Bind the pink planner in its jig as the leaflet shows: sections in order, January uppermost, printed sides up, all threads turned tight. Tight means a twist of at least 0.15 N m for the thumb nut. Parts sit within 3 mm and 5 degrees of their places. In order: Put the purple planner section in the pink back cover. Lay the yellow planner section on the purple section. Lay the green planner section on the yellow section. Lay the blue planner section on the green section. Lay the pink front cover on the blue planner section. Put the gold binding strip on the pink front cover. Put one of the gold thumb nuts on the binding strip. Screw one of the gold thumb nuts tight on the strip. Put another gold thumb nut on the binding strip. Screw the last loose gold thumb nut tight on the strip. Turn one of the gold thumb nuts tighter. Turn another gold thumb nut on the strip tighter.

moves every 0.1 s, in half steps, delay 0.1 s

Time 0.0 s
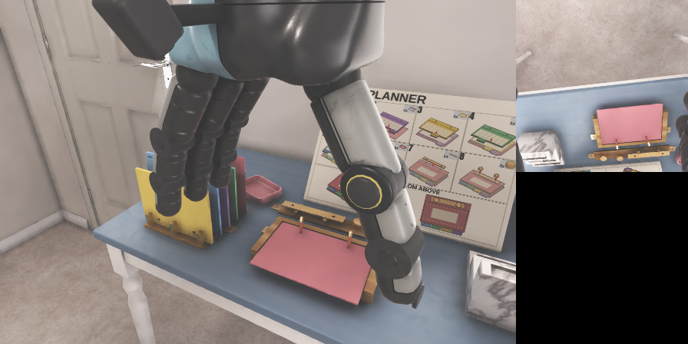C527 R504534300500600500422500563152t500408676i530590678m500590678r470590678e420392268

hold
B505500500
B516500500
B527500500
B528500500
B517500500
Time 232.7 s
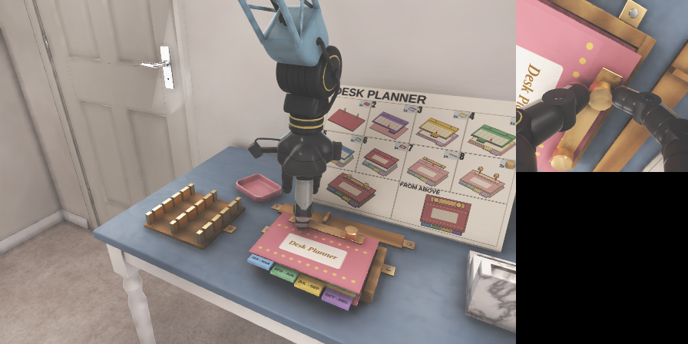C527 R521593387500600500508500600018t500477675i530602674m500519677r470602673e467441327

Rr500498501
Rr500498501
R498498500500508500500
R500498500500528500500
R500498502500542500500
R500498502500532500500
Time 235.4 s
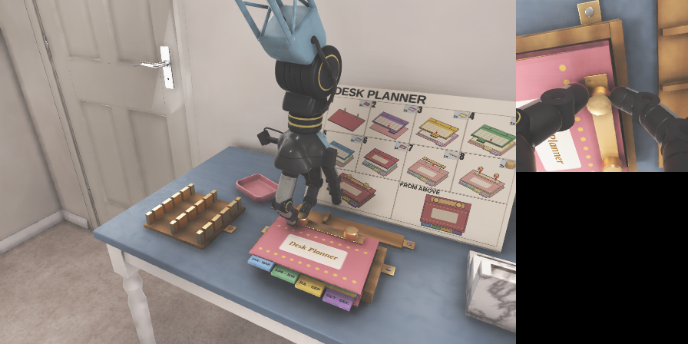C527 R521592388499600500565500576020t500475675i530603674m500519678r470597676e462439334

R503500496500454500500t500498500i500504498m500503500r500505497
R502500498500428500500t500495500i500510493m500508500r500513493
R500500498500416498500t500494501i500515490m500509500r500517490
R500500502500420500500t500493501i500516488r500516490
R498500502500448500500t500497501i500512491m500503501r500513490
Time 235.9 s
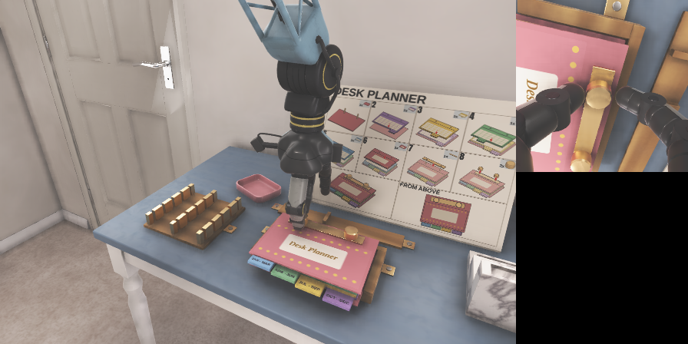C527 R522592387500600500532501595028t500471675i530608670m500523678r470604672e465440329

R500500500t500500501i500507494r500512491
Rt500503500i500505496r500509493
Ri500503497m500499500
Ri500502498r500502498
Ri500502498
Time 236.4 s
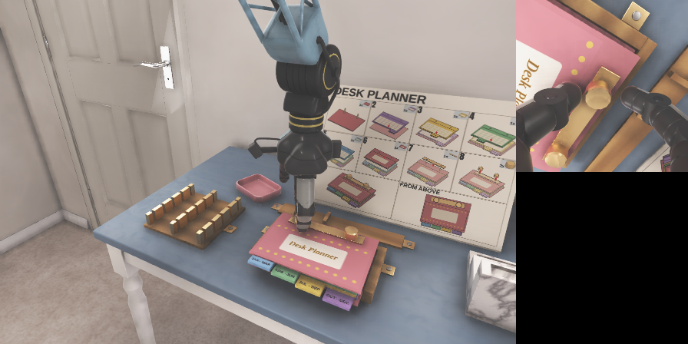C527 R521592387500600500502500600036t500469676i530623658m500528678r470624657e467441326

R500500500i500504496r500502498
hold
Rr500504496
Ri500504496
R500500500i500503497
Rr500504496
Rt500504500m500496500r500503497
R500500498t500507500m500492500
Rt500510500m500490500
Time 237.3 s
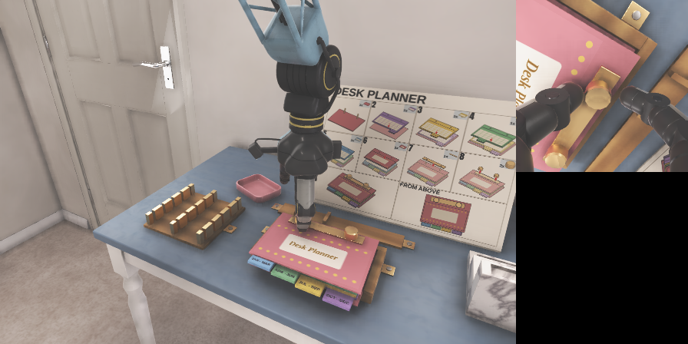C527 R521592387500600500503500600032t500471676i530621660m500526678r470622660e467441327

Rt500499500m500494500
Rt500501500m500498500
Rt500510496i500502498m500486494r500502498
Rt500521492i500498501m500473487r500498501
Rt500527488i500495504m500463480r500495504
Ri500493505m500464481r500493505
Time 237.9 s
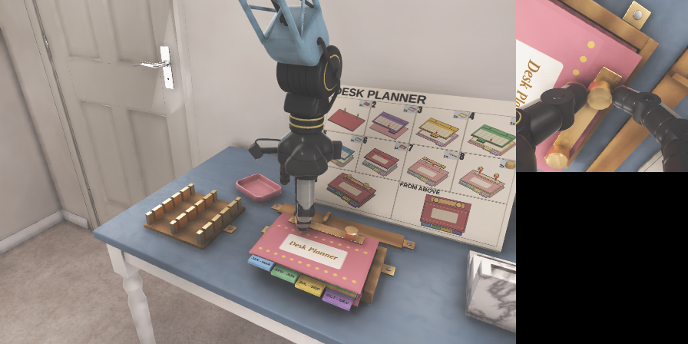C527 R521592387500600500503500600021t500475676i530620661m500519678r470620661e467441326

R500498500i500495504r500495504
R500498500500508500500t500524490i500497502m500464481r500497502
R500496500500522500500i500499500r500499500
R500496500500524500500r500499500
Ri500501499r500497502
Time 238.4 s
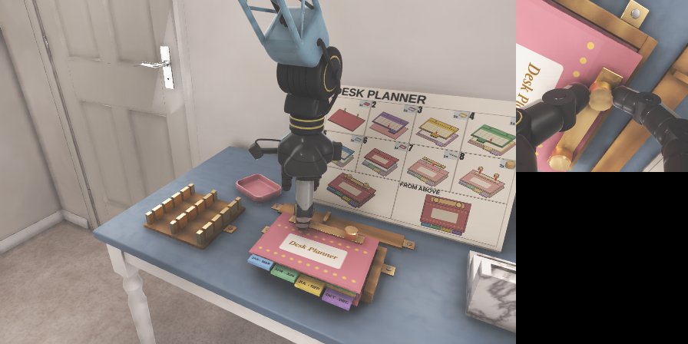C527 R522593387500600500509500600018t500477675i530607671m500518677r470609670e467441327

Rr500493504
hold
Rr500496502
Rr500497502
Rr500497502
hold
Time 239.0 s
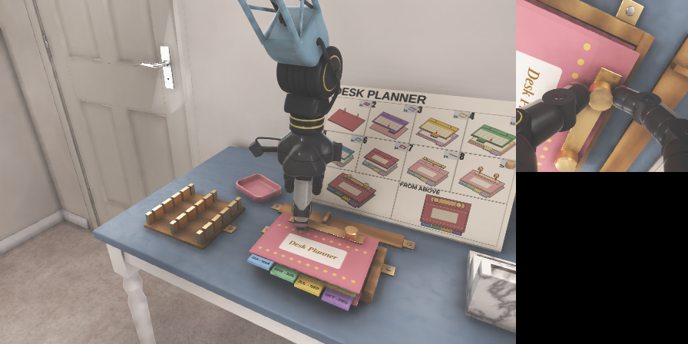C527 R521593387500600500514500599018t500477675i530603673m500518677r470602673e466441328

R500496498r500499500
hold
hold
Rr500498500
R500496500
Rr500496501
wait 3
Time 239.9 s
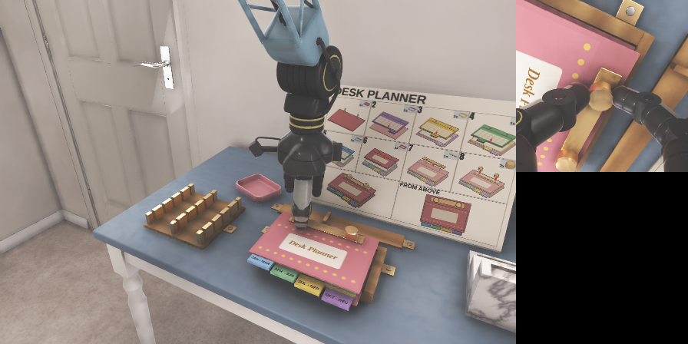C527 R521593387500600500514500599018t500477675i530603673m500518677r470596675e466441328

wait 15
Rt500523491m500465482r500499501
Rt500511496i500502499m500482493
Rt500500499i500501500m500499500r500500499
Rt500499500m500501500r500500499
Rr500501499
Rt500499500i500499500m500500499r500501500
Rt500499500i500502499m500501499r500504499
Rt500494500i500504498m500505499r500507497
Rt500493500i500513491m500508500r500517491
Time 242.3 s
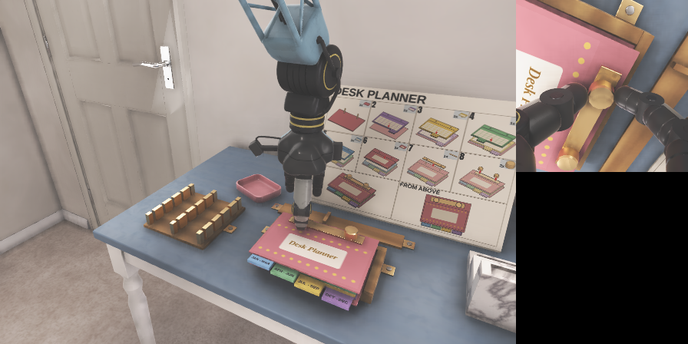C527 R522592387500600500515500599024t500474675i530603673m500522678r470596675e466441328

Ri500510493r500520488
Rt500497500i500514489m500504500r500519487
Rt500500501i500512491m500501500r500513490
R498498500t500501500r500508493
R498490500i500508493r500505496
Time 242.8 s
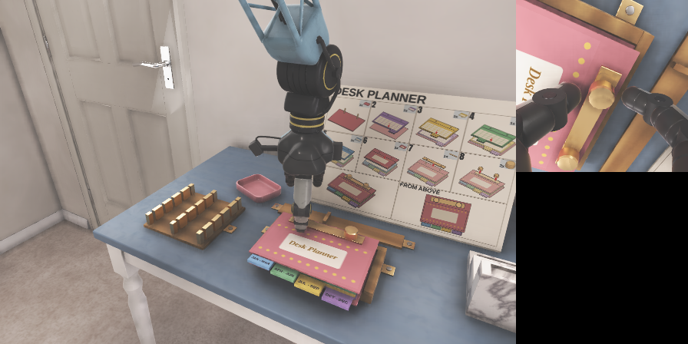C527 R522592387500600500515500599038t500468675i530615665m500529678r470618663e466441328

R500478500
R505470497500492500500e500486480
R509466494500476500500
R518474489500452500500
R527486487500428500500
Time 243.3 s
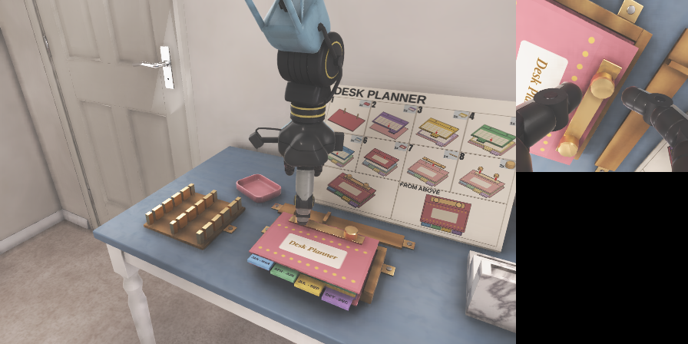C527 R522588387500600500511500599037t500469676i530624657m500529678r470624657e466438324

R534496482500412500500
R536500480500408500500
R532500479500410500500
R532502481500412500500
R532502481500410500500
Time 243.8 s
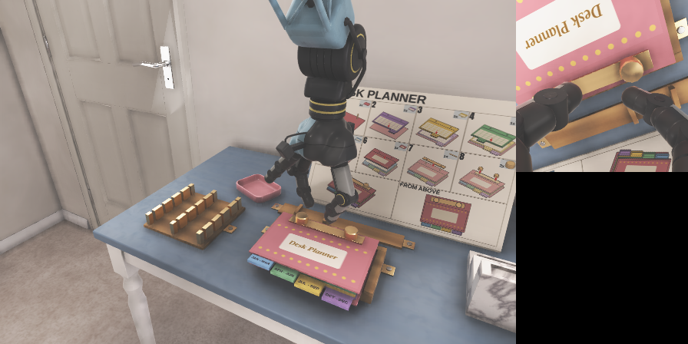C527 R529585383500600500445500583037t500469676i530625657m500529678r470624657e473443313

R534502482500410500500
R534502482500412500500e525540452
R534502482500414500500
R532504481500416500500
R529506485502420498500
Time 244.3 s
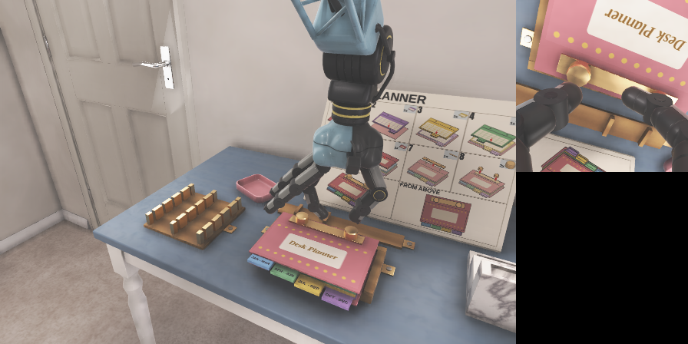C527 R537585378500600499402500518037t500469676i530625657m500529678r470624657e479453301

R523514488502436498500
R514522490500464500500
R505524497500486500500
R500520500
R500512500
